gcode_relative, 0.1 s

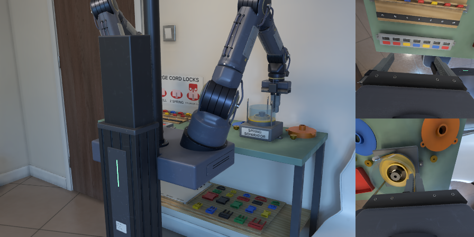R 456 -251 123, 0 0 -100, 0 -100 0, 5. L 332 415 197, 0 0 -100, 0 -100 0, 110. Base. Camera -914 -741 442, 78 57 -24, 58 -81 -2

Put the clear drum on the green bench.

T1 G91 G1 X-0.2 Y0.0 Z15.1 A0.0 B0.0 C0.0 S0.0
